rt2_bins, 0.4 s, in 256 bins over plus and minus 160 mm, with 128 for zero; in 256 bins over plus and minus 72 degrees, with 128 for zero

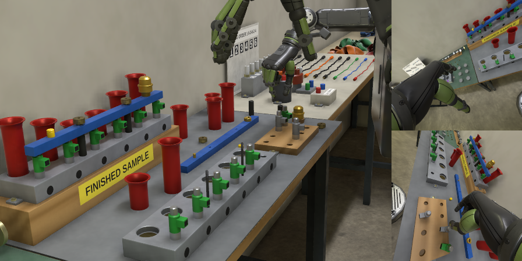R 330 -403 145, 1 2 -100, 69 73 2, 15, tips 15 25 124, 15 68 125, 6 44 74, -10 40 66, -21 39 60. L 280 382 396, 0 0 -100, -100 0 0, 96, tips 15 12 123, 21 -106 124, 4 -106 125, -13 -107 122, -28 -104 102. Base. Camera 197 1099 519, 24 -92 -30, -97 -24 -4

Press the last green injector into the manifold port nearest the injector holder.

0 121 68 114 127 129 124 214 128 128 128 128 128 128 128 128 128 128 128 128 128 128 128 128 127 128 128 128 128 0 128 128 128 128 128 128 128 128 128 128 128 128 128 128 128 128 128 128
